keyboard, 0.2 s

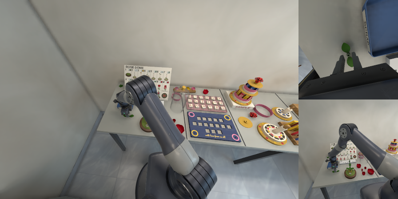R -177 745 456, 0 100 0, 9 0 100, 25. Base. Head 6 50. Camera 779, 0 77 64, 100 0 0

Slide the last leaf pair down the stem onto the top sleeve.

> d2 f13
